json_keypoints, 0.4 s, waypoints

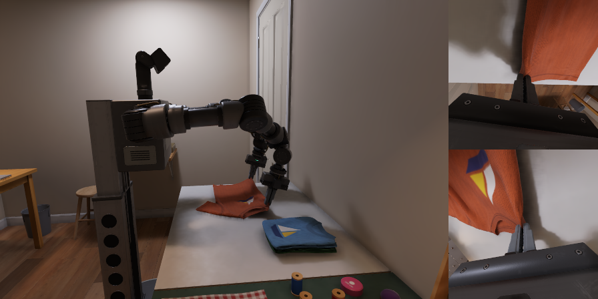R 549 -157 53, -29 2 -96, 96 -5 -29, 4. L 567 216 52, -30 2 -96, -95 5 30, 3. Base. Camera 240 -1125 468, 13 98 -18, 99 -13 -2
{"right": {"points": [584.4, -159.4, 167.3, 538.0, -156.4, 56.0, 560.9, -157.6, 49.0]}, "left": {"points": [602.0, 213.7, 167.0, 555.3, 216.2, 55.8, 577.8, 215.0, 48.9]}, "base": [0.0, 0.0, 0.000]}

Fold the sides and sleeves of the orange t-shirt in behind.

{"right": {"points": [602.1, -159.4, 147.8, 557.1, -157.3, 36.0, 579.3, -158.6, 29.4]}, "left": {"points": [618.3, 212.8, 148.7, 575.5, 215.4, 36.1, 595.6, 214.3, 30.4]}}
